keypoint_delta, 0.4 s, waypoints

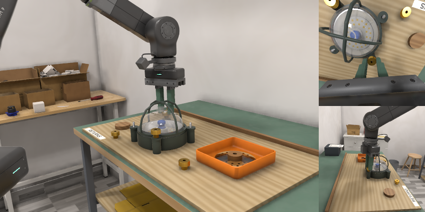R 9 218 831, 0 100 0, -80 0 59, 23. Camera 298, -1 24 97, 100 5 0

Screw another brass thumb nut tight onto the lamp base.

R500500500504499482496499518
